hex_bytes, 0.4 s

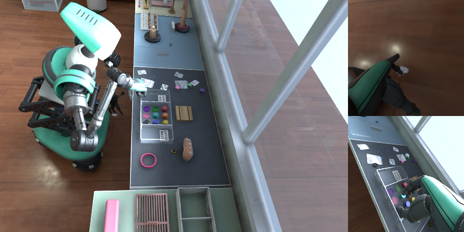R -59 896 813, 0 100 0, 79 0 61, 30, tips 16 24 124, 23 69 125, 6 70 125, -10 40 66, -21 39 60. L -242 1737 1361, 45 85 -27, 61 -51 -61, 96, tips 15 12 123, 27 -143 98, 4 -98 126, -17 -145 98, -31 -95 107. Base. Camera 1827, 11 78 62, 99 -14 0

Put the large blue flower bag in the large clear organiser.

800800800800800800AE48008008008008008008008008008008008008008008007DA7F68C17E57EE7FE000800800800800800800800800800800800800800800800800800800
